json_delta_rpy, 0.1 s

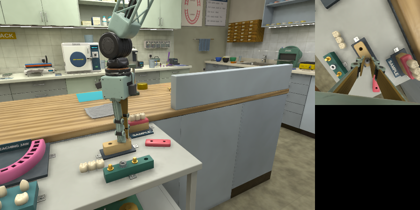R 648 478 67, 0 0 -100, 79 -62 0, 22. Camera -17 657 408, 85 -43 -31, -45 -89 -1

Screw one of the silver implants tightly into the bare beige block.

{"arm": {"position": {"x": 0.8, "y": 0.3, "z": 0.0}, "rotation": {"roll": 0.1, "pitch": -0.1, "yaw": -0.2}, "grip": 0.23}}
